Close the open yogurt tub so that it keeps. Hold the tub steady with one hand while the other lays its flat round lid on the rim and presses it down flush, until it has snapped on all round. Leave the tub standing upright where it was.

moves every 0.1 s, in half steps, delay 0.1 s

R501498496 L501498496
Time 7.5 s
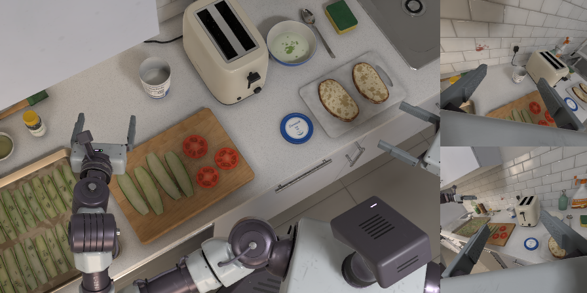C569 R603800383416513552553504585104e704830321 L444803385502538592600502497104e446816275

R494510503499498496500 L507502510496498501500
R486526514494496491500 L515508530489496503500
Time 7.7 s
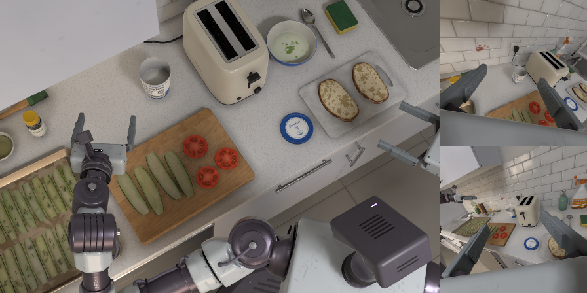C569 R603801383416514552553504585104e704830322 L444803385502539592600502498104e445816276

R471548531489492483500 L528518557483494505500e473432544
R463566545485490476500 L536528577479492507500e465412565
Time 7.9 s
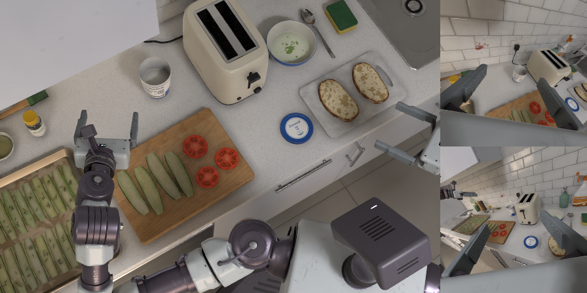C569 R600805386415519550551504586104e701830327 L446805390499544590600503499104e443810280

R454580548483490472500 L541538588476492507500e465410587
R451588548482490470500 L543546592479492507500e472414603
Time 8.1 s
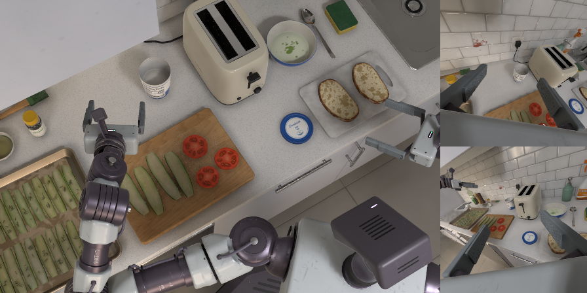C569 R596813391416530545548505588104e697829335 L450809400496552585600505502104e439800288

R451588545482492467500 L540552587484492507500
R453590540483492466500 L540562581487492507500
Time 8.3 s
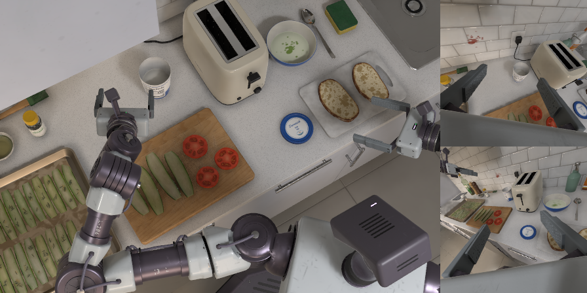C569 R591822396418542539546505589104e691827344 L454814409492557582600508504104e437793299

R456592538486494466500e451468567 L537566575491494506500
R457594536488494467500e448468562 L536572574494494506500
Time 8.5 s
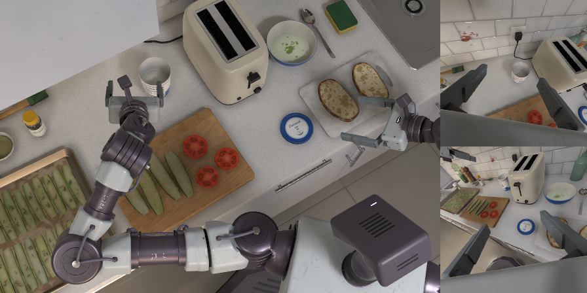C569 R586831400422553535544505590104e686824351 L457821417489560579599510506104e436792311

R459596535488496467500e450460557 L533580568
R460596534489496469500e439468557 L530588560504500501500
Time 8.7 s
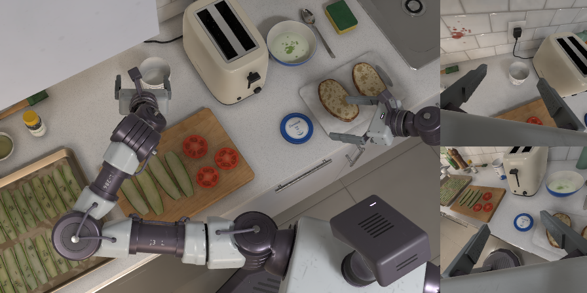C569 R581841404428562531542504591104e680821357 L461829425487561578599511507104e436793320

R461594532490498467500e434464556 L525596546510506499500
R464590526490498467500e429468553 L517600531517510497500
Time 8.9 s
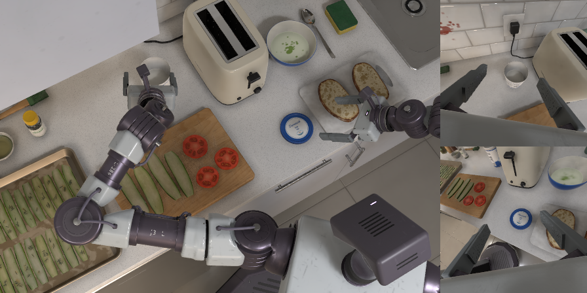C569 R577851408435571527541503591104e674818362 L464839431489559580599511506104e436795323

R472572519493498473500 L503592511521514493500
R481552513495500480500 L493580496524516490500
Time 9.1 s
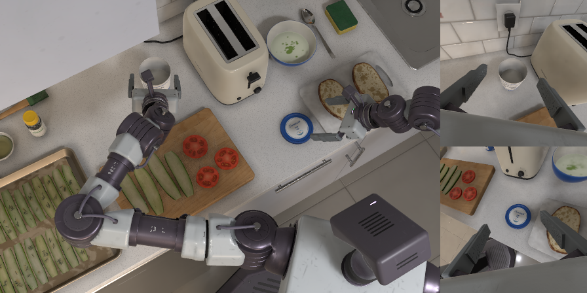C569 R574859410442578524541501591104e667815367 L464849433493554584600509503104e436795320

R489534506497500486500 L487566484527520490500
R497518500 L483552480528522492500
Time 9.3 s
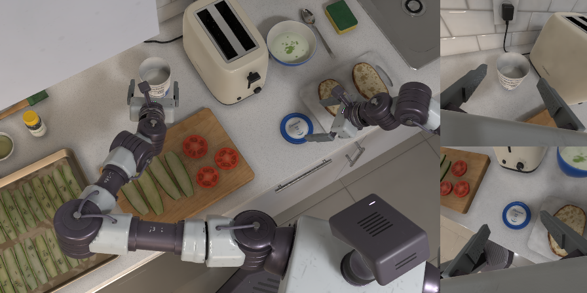C569 R572863411447581523541500591104e664815369 L463857432500548588600505497104e436796317

L478544477530524490500
L479532479530526490500
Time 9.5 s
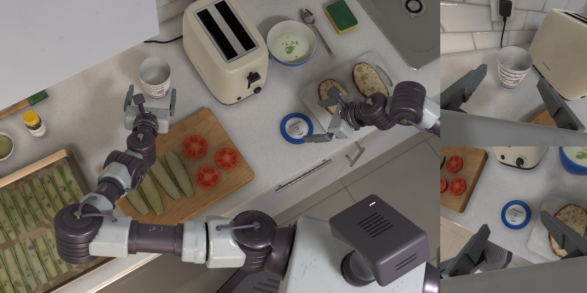C569 R572864411447582523540500591104e663815369 L461862430509539592599502490104e435797316

R501498499 L483522480528526492500
L487512484524520493500
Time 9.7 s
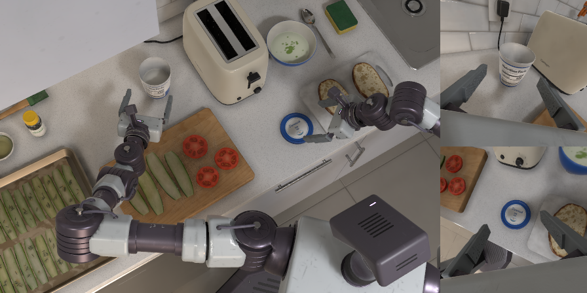C569 R572864411447582523541500591104e663815369 L459864428518530594598501481104e435799318

L493506487517514495500
L499500493509508497500
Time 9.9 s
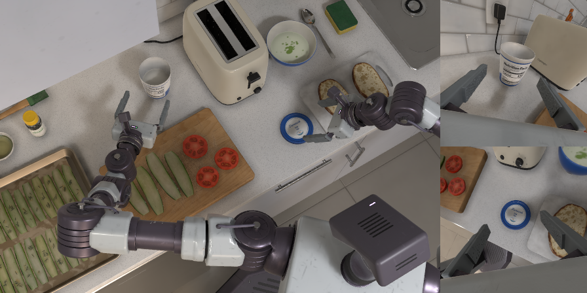C569 R572864411447582523541500591104e663815369 L458866427524524594597500476104e435800320

L501496496
hold
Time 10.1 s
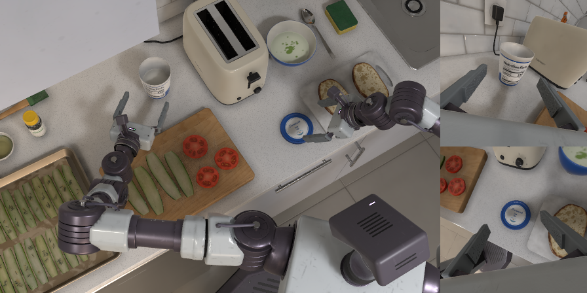C569 R572864411447582523541500591104e663815369 L458866427525522594597500474104e436801321

hold
hold
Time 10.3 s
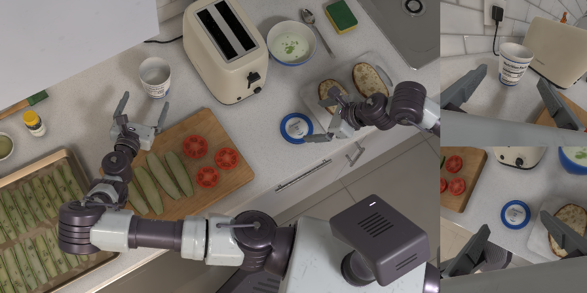C569 R572864411447582523541500591104e663815369 L458865427525522594597500474104e436801321

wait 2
R501496496 L501496496
hold
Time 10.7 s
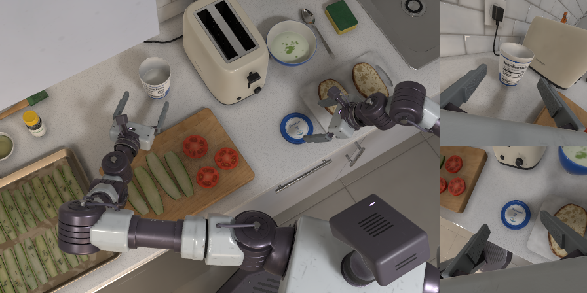C569 R572864411447582523541500591104e663815369 L458865427525522594597500474104e436801321

hold
L503496497
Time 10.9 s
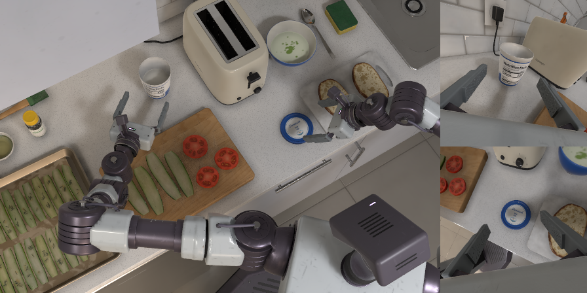C569 R572864411447582523541500591104e663815369 L458865427525522594597500474104e435800320

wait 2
R496510499 L504502513
R487530504 L508508534
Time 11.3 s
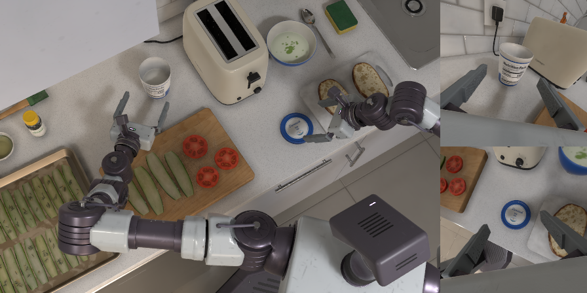C569 R572864411447582523541500591104e663815369 L458865427525523594597500474104e436801321

R477550508 L515514555
R473560512 L519516565
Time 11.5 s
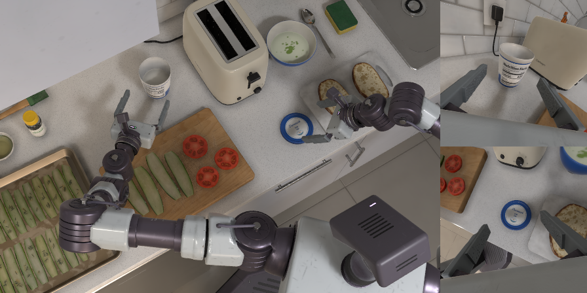C569 R571868412447582523540500591104e660818369 L459866431525522594597500474104e436803326

R473558512 L521514564
R476552510 L516510557
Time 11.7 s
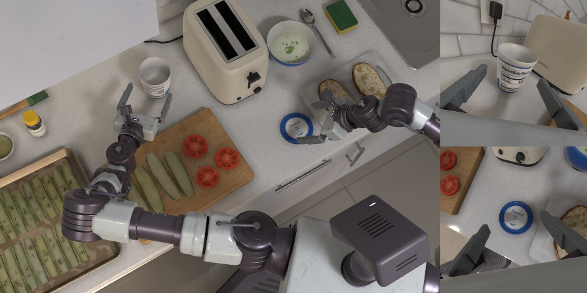C569 R568874414447582523540500591104e658822370 L461869438525522594597500474104e437805333

R480540505 L514508545
R486528503 L512506535
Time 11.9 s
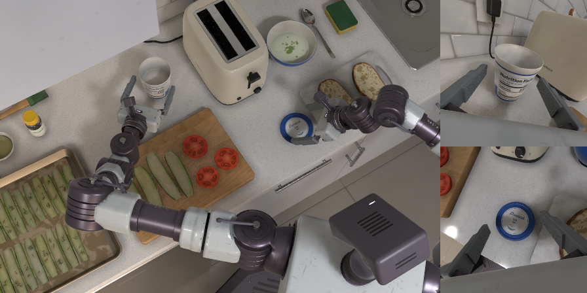C569 R565879415447582523541500591104e655824370 L462870444525522594597500474104e438806337

R490520501 L510504521
R493516501
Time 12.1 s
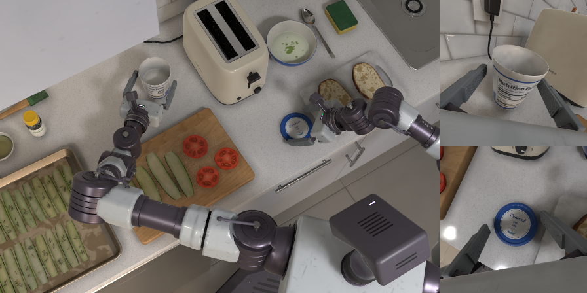C569 R564882415447582523541500591104e654826370 L464871447525522594597500474104e439807340

R494514500
hold
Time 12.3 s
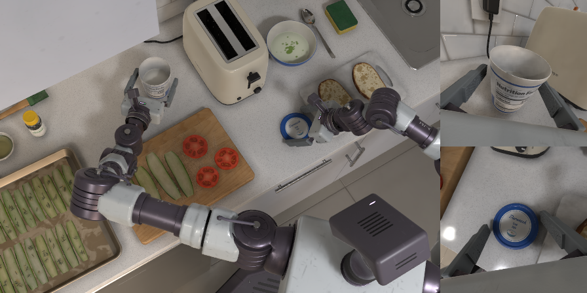C569 R563884416447582523540500591104e653827370 L464871448525522594597500474104e439807340

hold
R503498497500500500484 L501496499500500500472
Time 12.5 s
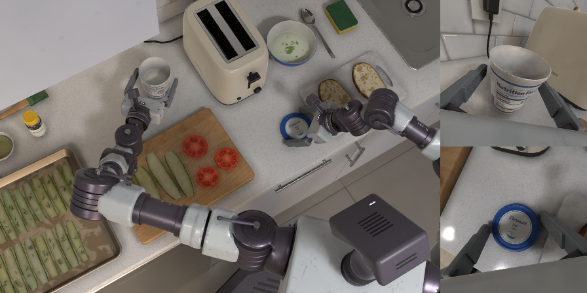C569 R562884416447582523541500591104e653827370 L464871448525522594597500474104e439807340

R503498497
hold
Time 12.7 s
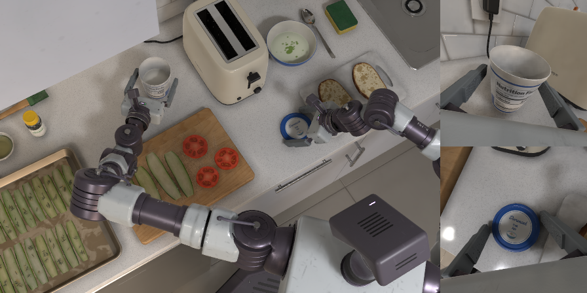C569 R563884416447582523541500591102e653827370 L464871448525523594597500474099e439807340

hold
hold
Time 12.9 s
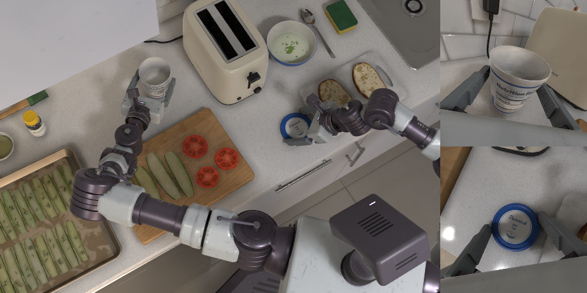C569 R563884416448582523541500591096e653827370 L464871448525523594597500474083e439807340

hold
R500498497500500500492
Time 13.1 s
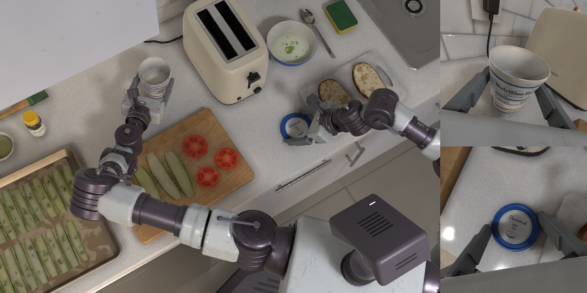C569 R563884416448582523541500591095e653827370 L464871448525523594597500474082e439807340

L501498496501500501493
hold
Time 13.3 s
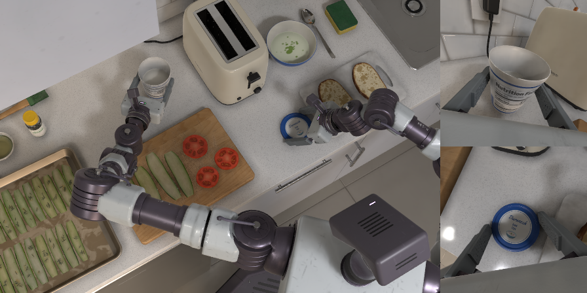C569 R563884416448582523541500591095e653827370 L464871448525523594597500474082e439807340

L503498497500500500504
hold
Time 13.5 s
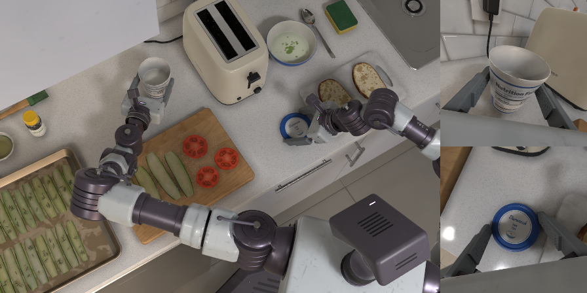C569 R563884416448582523541500591095e653827370 L464871448525522594597500474082e439807340

hold
hold
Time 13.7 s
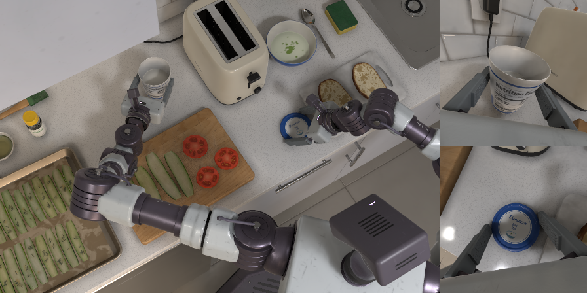C569 R562884416448582523541500591095e653827370 L464871448525522594597500474082e439807340

hold
R503484497 L503476494
R501470499 L507452490
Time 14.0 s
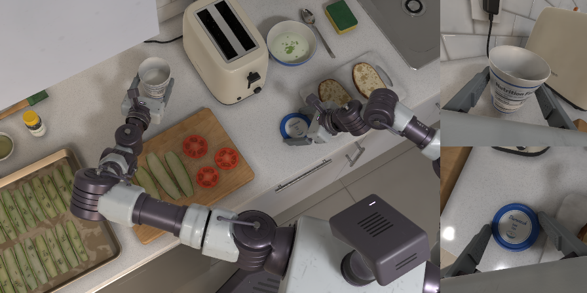C569 R562884416448582523541500591095e653826370 L464870448525523594597500474082e439807339

R500450497500502500500 L519434479501502501500
R500436494500502497500 L536438462501506501500
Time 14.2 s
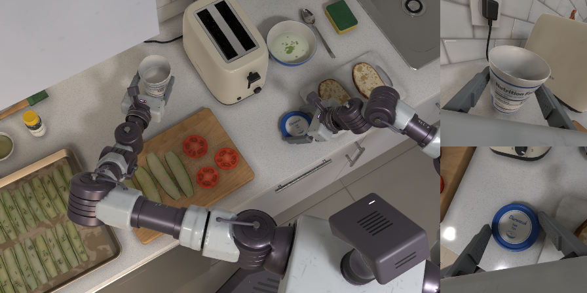C569 R562880416448582523541500591095e653824371 L465864447525523594597500474082e437804334

R500418497500504497500 L559454443503512500500
R499408499500504497500 L579474429501518499500
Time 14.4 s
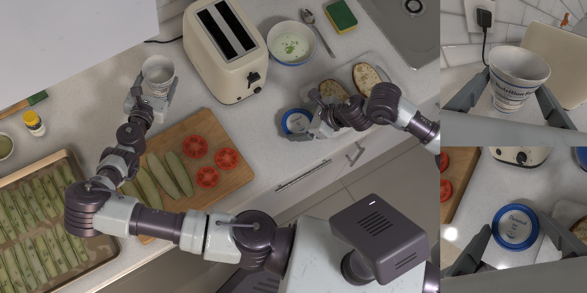C569 R562872416449582524542500591095e653819372 L470859442528523593596500471082e436803328

R496406499497506497500e481416518 L590488420501520499500
R493408499497506497500e483396517 L591490419501520499500
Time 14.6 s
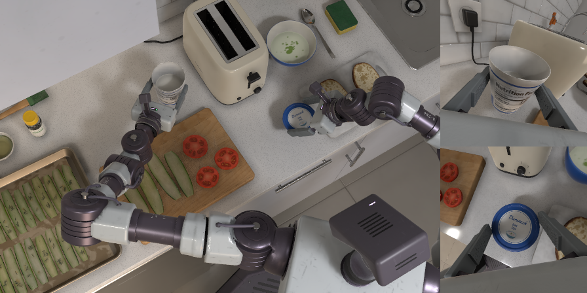C569 R562863416450583524544500590095e651811374 L479858434534523591594500465082e436801324

R493410499496508496500e479392510 L596492418500520500500e500488486
R492412497497510494500e476396504 L598494420500522500500
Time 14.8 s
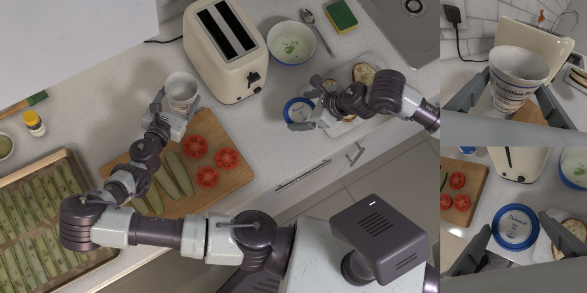C569 R561854416452584525546500589095e650800375 L488858426540523589591500459082e436800322

R490422498497510494500e472406500 L605494430500522500500
R489438497497510494500e469418497 L612496443501522499500
